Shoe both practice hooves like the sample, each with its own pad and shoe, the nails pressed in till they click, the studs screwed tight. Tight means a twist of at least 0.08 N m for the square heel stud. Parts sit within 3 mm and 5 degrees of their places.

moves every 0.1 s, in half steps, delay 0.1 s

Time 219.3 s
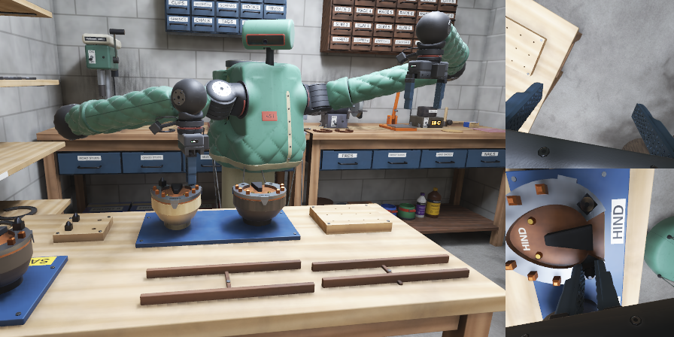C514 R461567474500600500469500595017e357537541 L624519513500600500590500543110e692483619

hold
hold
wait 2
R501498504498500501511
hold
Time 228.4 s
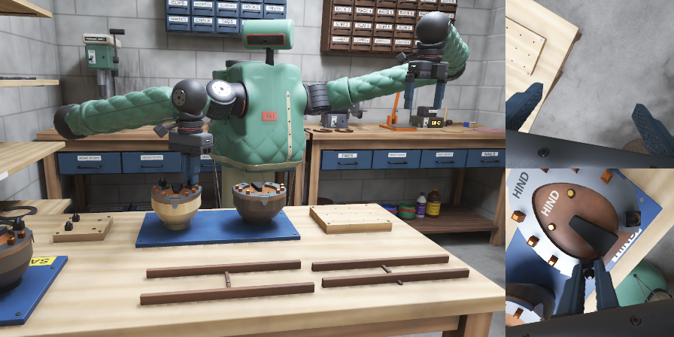C514 R461568474500600499416500555013e357537541 L624519513500600500590500543110e692483619

hold
hold
R500494500500498500500
R497474497500490500500
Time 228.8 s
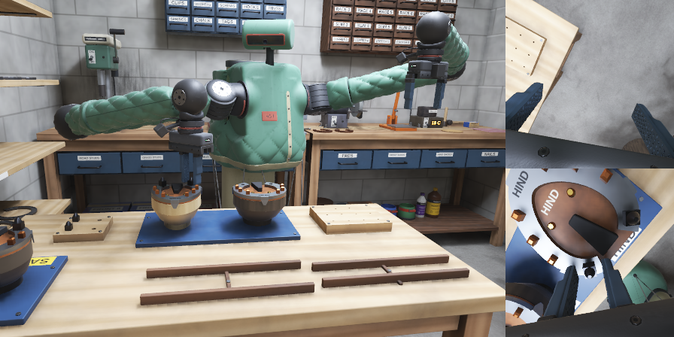C514 R461568474500600499416500555030e357537541 L624519513500600500590500543110e692483619

R493454491500480500500
R486460481500460500500
R482480472500444500540
R480496468500438500540
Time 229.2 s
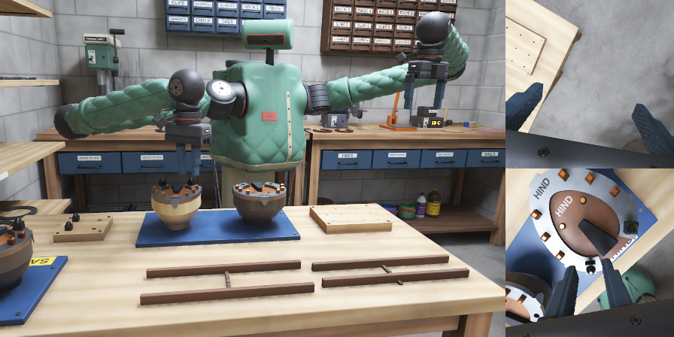C514 R459561471500600500406500534030e358537540 L624519513500600500590500543110e692483619

R480504466500438500540
R481514470500444500540
R485520477498454501536
R491512490498474501500
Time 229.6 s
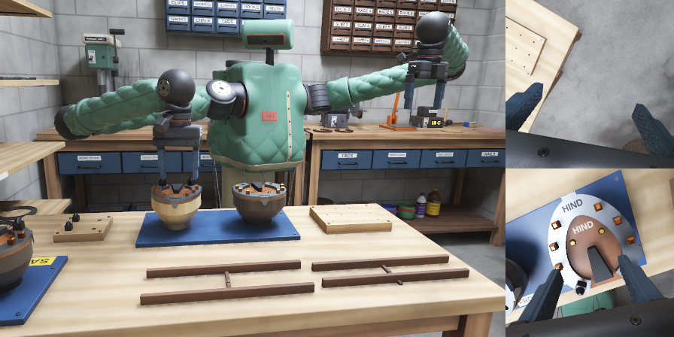C514 R455563463501600500400501492086e358537540 L624519513500600500590500543110e692483619

R498502499
R501502502
R501506504
R501510504500500500500
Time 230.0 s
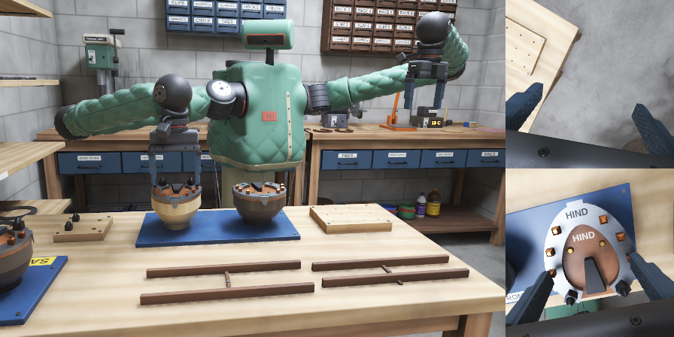C514 R454566462500600500401500484093e358537540 L624519513500600500590500543110e692483619

R501512502
R501518502
R501524502
hold
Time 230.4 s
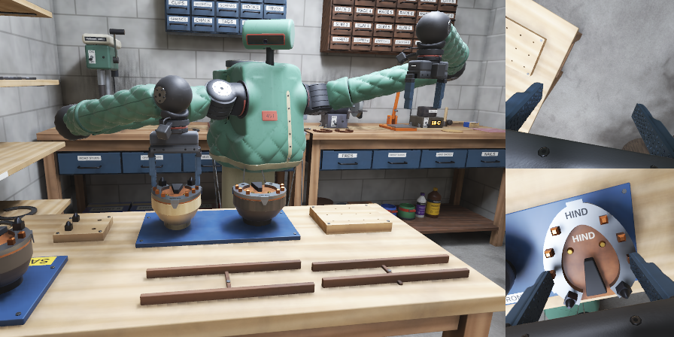C514 R454566462500600499401500484093e358537540 L624519514500600500590500543110e692483618

hold
hold
R501504504
R502488501502500499484
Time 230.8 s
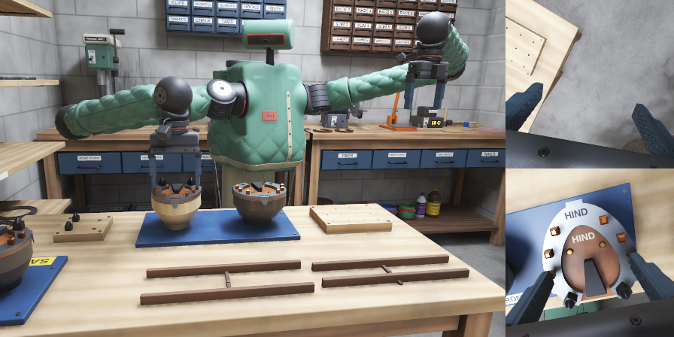C514 R454566462500600500401500484093e358538540 L624519513500600500590500543110e692483618

R503482489
R506482477
R507492475
R507500475e526518474
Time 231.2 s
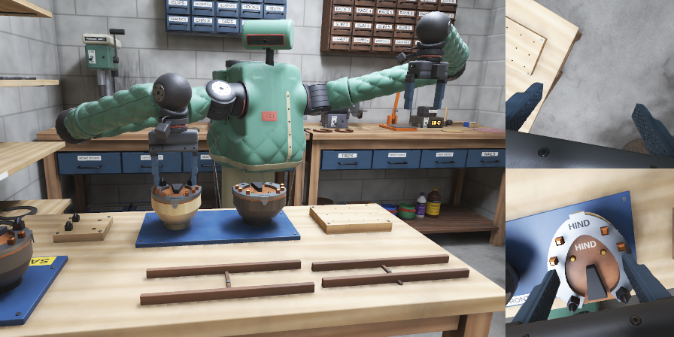C514 R455564458500600500401500484077e360539538 L624519513500600500590500543110e692483619

R504504484
R501508496
R501510502
R499510504
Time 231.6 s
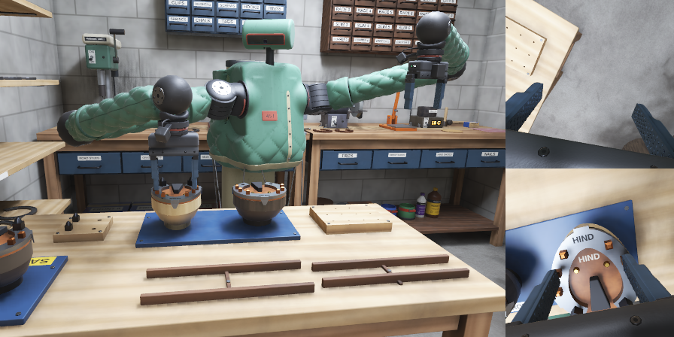C514 R455566455500600500401500484077e362541536 L624519513500600500590500543110e692482619

R501518504
R501522502500500500500
R501522502
hold
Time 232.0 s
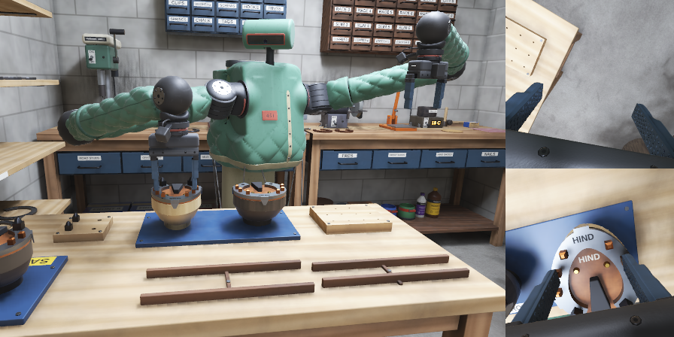C514 R455566455500600499401500484077e362541536 L624519514500600500590500543110e692483618

hold
R501504504
R501488502502500499469
R502482493
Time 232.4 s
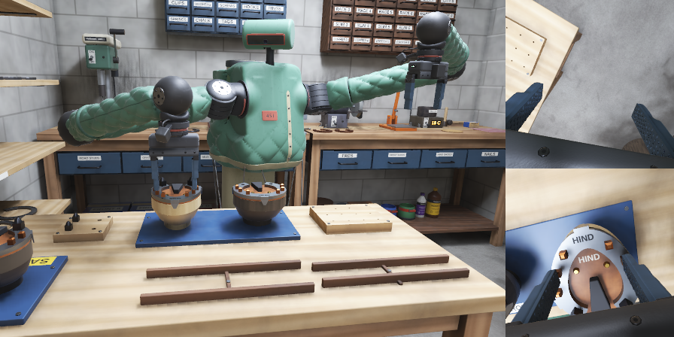C514 R455566455500600500401500484077e362541535 L624519513500600500590500543110e692483618

R506482484
R507490479
R505498480
R503506489
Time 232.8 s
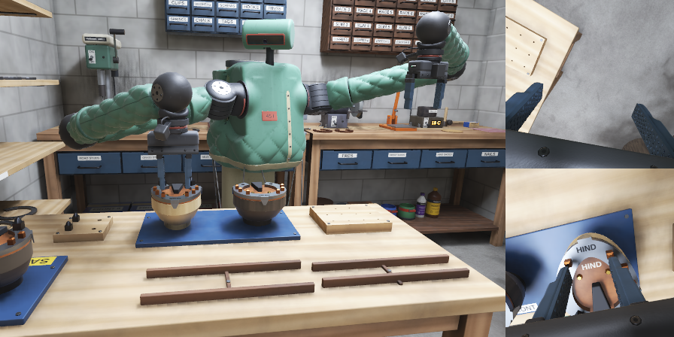C514 R456564450500600500401500484046e365543532 L624519513500600500590500543110e692483619

R501510498
R501510502
R501510504
R501518504
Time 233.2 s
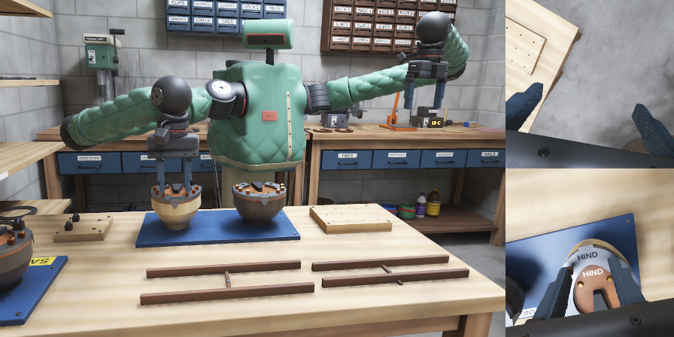C514 R456566450501600500401501484046e366543532 L624519514500600500590500543110e692482619

R501522502
R501522502
hold
hold
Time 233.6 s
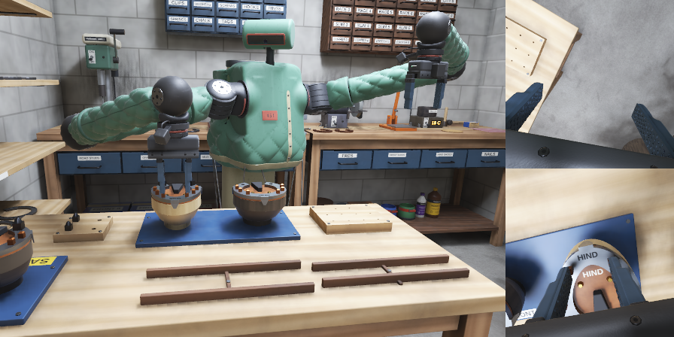C514 R456566450500600499401500484046e366544532 L624519514500600500590500543110e692483618

hold
R501508502
R501492502
R495470504500496500500
R484450502498488499500
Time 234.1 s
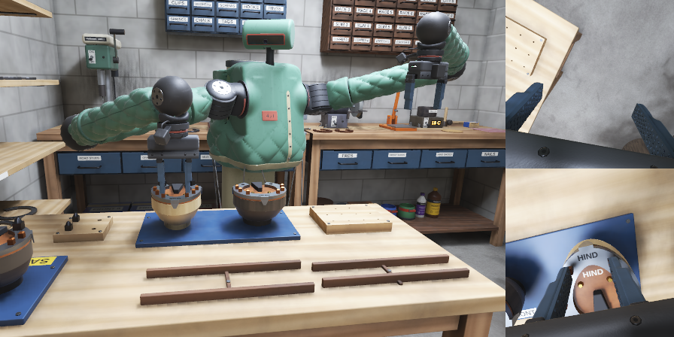C514 R456566449500600501401500484046e366543532 L624519513500600500590500543110e692483618

R452454506498466499500
R421472506500442500484
R401488504500432500500
R399500502500430500500
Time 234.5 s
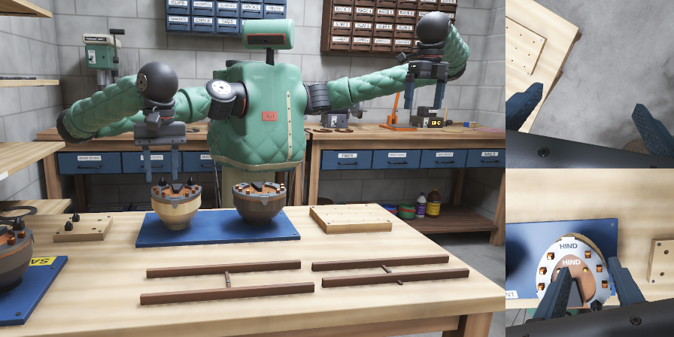C514 R446559450500600500408500460046e360538537 L624519513500600500590500543110e692482619

R401514502500430500500
R409528501500432500500
R411538501500436500500
R409544503500436500500
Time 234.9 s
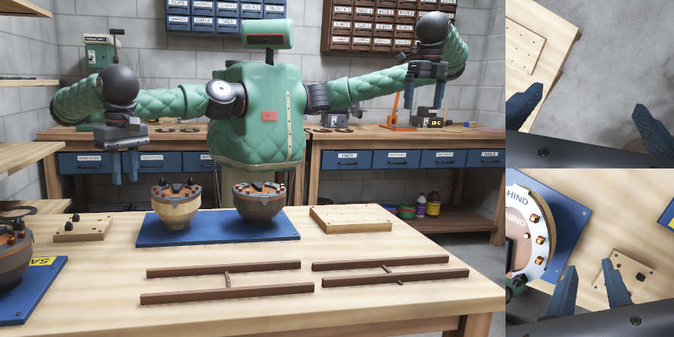C514 R422563449501600501445501416030e348523553 L624519513500600500590500543110e692483619

R413544502498438501500
R413546502498438501500
R418544503500442500500
R426544503500446500500
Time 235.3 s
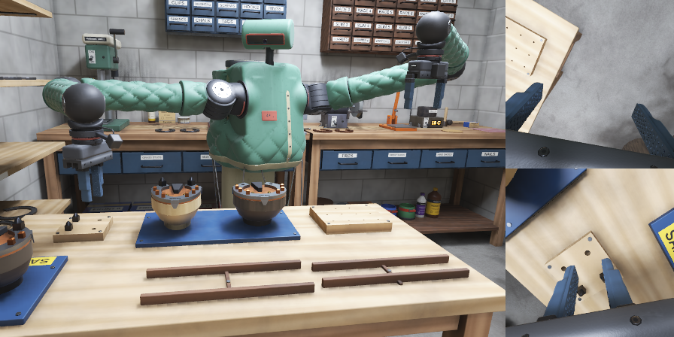C514 R403574450500600501489501401030e343512562 L624519513500600500590500543110e692483619

R444548501500460500500
R463552502498474501500
R484550502498486501500
R497542503
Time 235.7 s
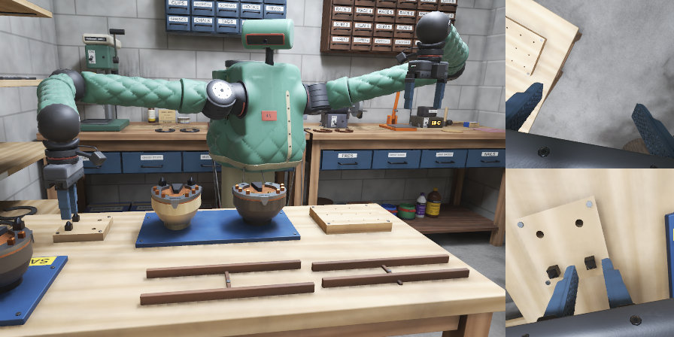C514 R392585449500600500515500401030e342509565 L624519513500600500590500543110e692483619

R501524502
hold
hold
R501494504
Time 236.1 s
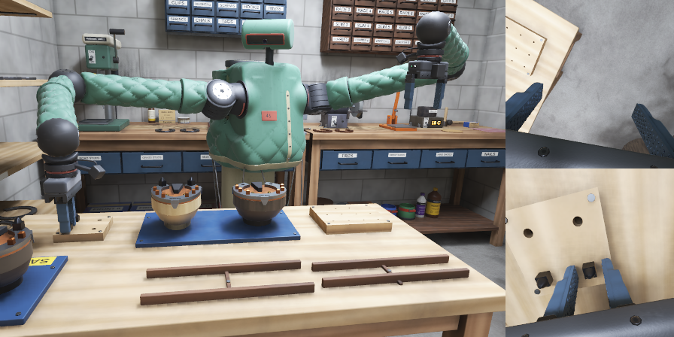C514 R392591449500600500516500401030e343510564 L624519513500600500590500543110e692483619

hold
hold
R501496502500500500470
hold
hold
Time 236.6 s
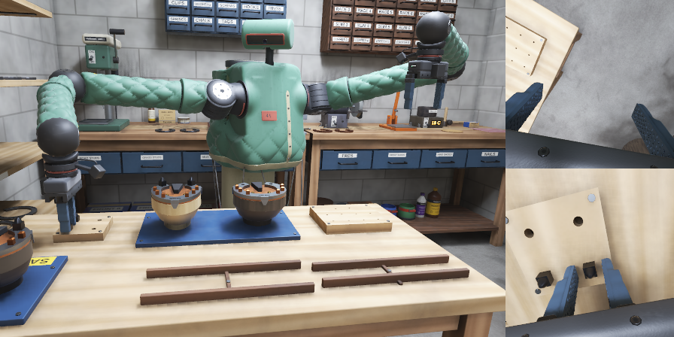C514 R392590449500600500516500401029e343510564 L624519513500600500590500543110e692483619

hold
hold
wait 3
R503470503
R507442504500496500500
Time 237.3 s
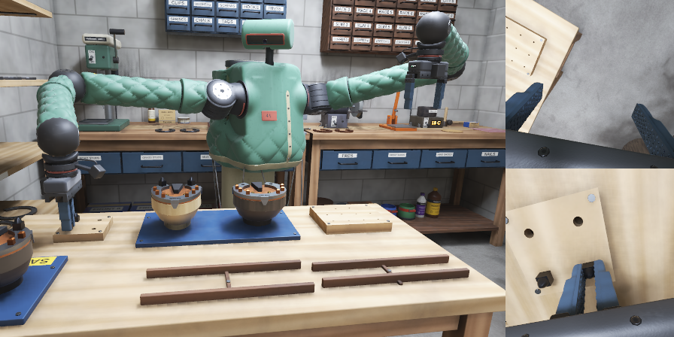C514 R392590450500600501516501401013e343509564 L624519513500600500590500543110e692483619

R531426512500484500500
R556428519500470500500
R576432524500458500500
R586440525500452500500
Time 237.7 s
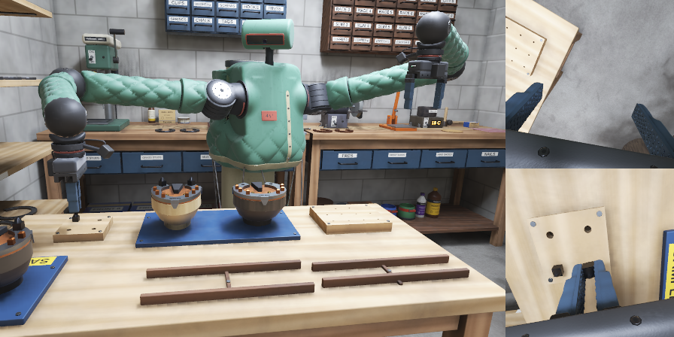C514 R400576452500600500531500405013e343509564 L624519514500600500590500543110e692483619

R589446528500450500500
R589446528500452500500
R589446528502452499500
R592448530502450499500
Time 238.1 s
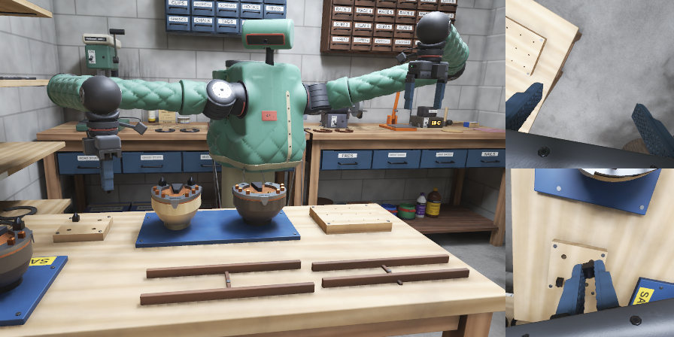C514 R419564457500600500563500423013e345517558 L624519513500600500590500543110e692483619

R594462529500448500500
R598478530500446500500e538566437
R601488531500444500500e542566438
R601492531499444498500e552566433
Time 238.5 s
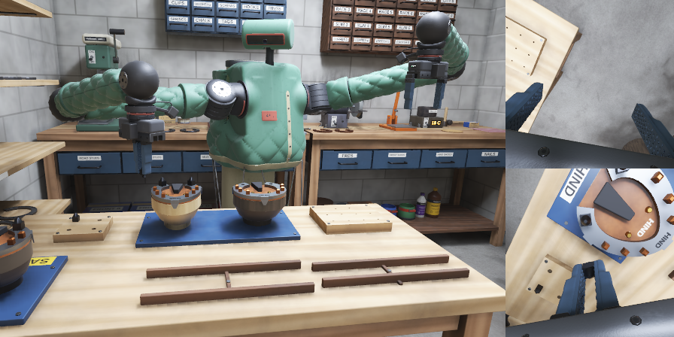C514 R440558463499600500588501453013e351528548 L624519513500600500590500543110e692483619

R603498533502444499500e559568429
R603498533500444500500
R603496531500444500500
R601498531500446500500e564532434
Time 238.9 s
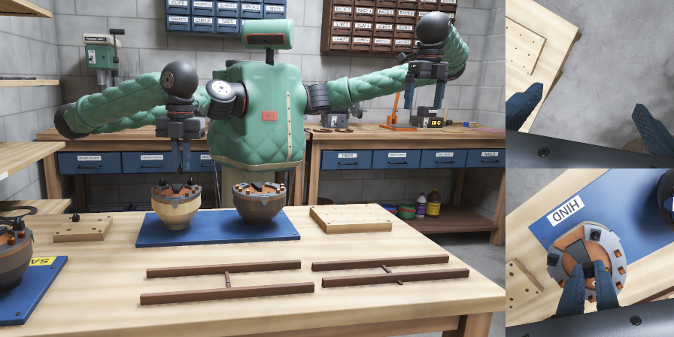C514 R462558469499600500600501494013e363540534 L624519513500600500590500543110e692483619

R601502531500446500500e558510440
R598502530499446498500e560500441
R592504530501450498500e559502445
R581506527500456500500e555500451
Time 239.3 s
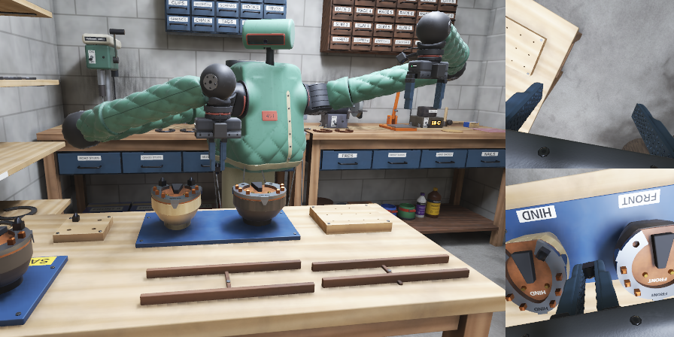C514 R484559475499600500594501534013e375540522 L624519513500600500590500543110e692483619

R560512520500466500500e543496463
R537516514499478498500e529500477
R517510508499490498500e516508489
hold
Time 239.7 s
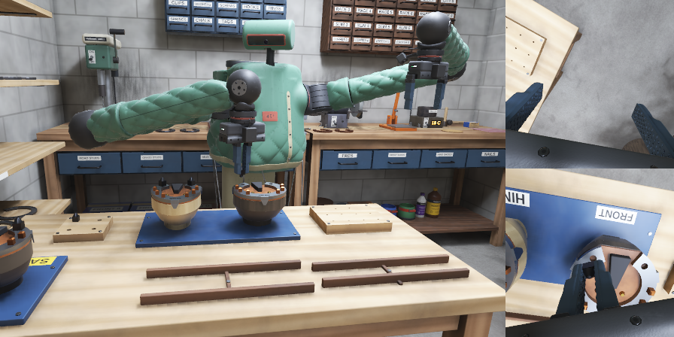C514 R495562478500600500584500554013e380540518 L624519513500600500590500543110e692483619

hold
hold
R502504501
R501512502
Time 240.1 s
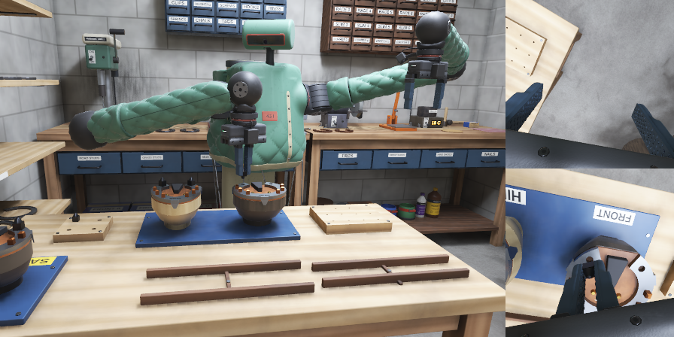C514 R495562478500600500584500554013e380540518 L624519513500600500590500543110e692483619

R501514504
R501510504
R501506504
R501504502
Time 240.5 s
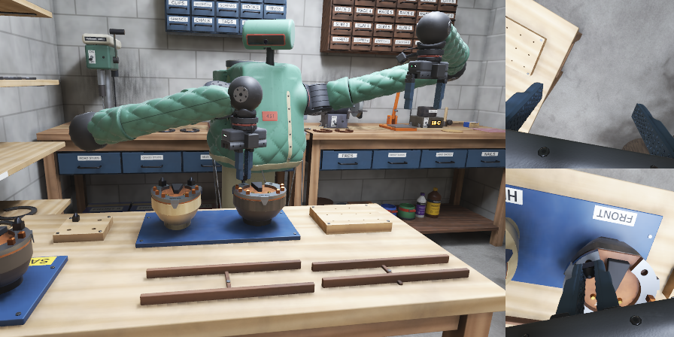C514 R495566478500600500584500554013e379541518 L624519513500600500590500543110e692483619

R501502502
hold
R501498502
R501500502
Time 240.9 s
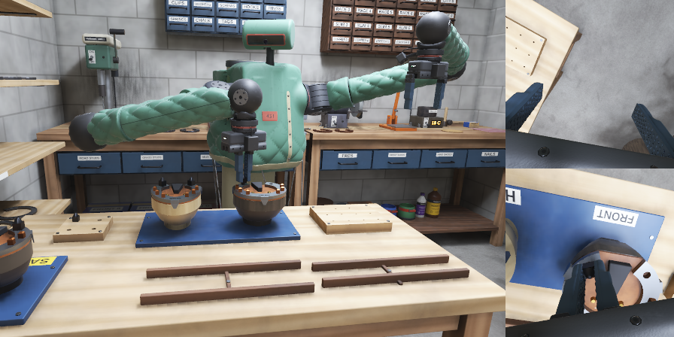C514 R495567478500600500584500554013e379541518 L624519514500600500590500543110e692483619

hold
hold
R501496502
R501494502
R501492502
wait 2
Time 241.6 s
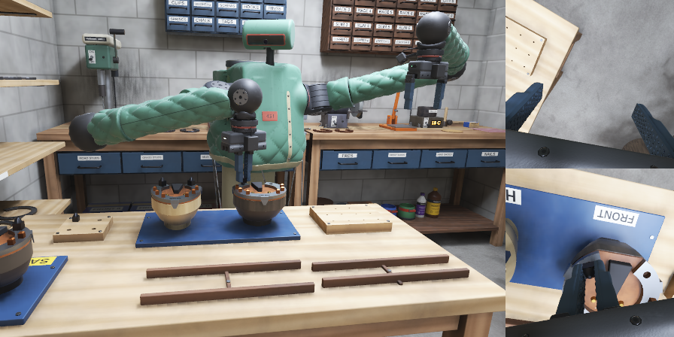C514 R495567478500600500584500554013e379541518 L624519513500600500590500543110e692483619

R501496504
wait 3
R501498502500500500510
R501496502500500500503
R501496504500514500500
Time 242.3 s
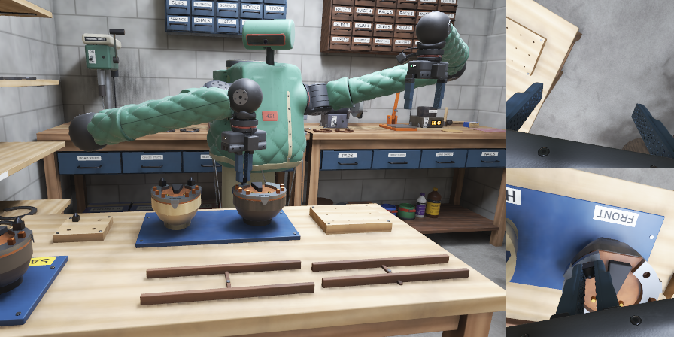C514 R495567478500600500584500554013e379541518 L624519513500600500590500543110e692483619

R501494504500548500500
R501494502500578500500
R501494502500600500500
R501496504500608500500
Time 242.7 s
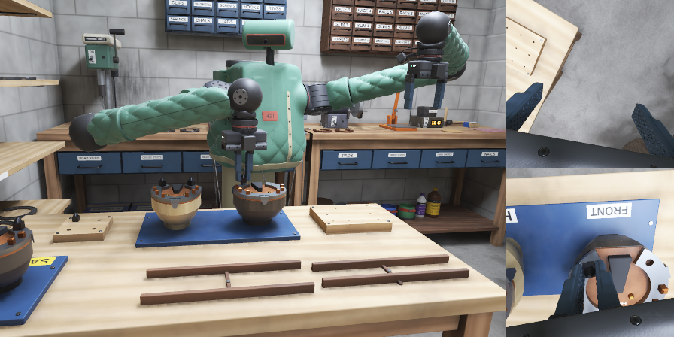C514 R495566478500600500599500515016e379541518 L624519513500600500590500543110e692483619

R499498504500608500500
R499498502500610500500
R501496502500610500500e509500493
R501496504500608500500
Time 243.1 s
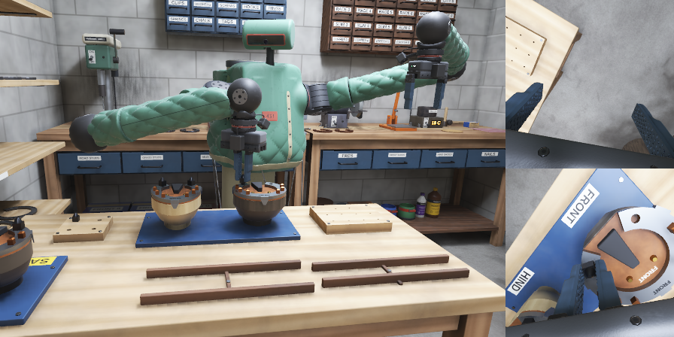C514 R495566478500600500584500446016e379542519 L624519513500600500590500543110e692483619

R501496504500612500500
R501496504500612500500
R501496504500612500500
R501496504500610500500
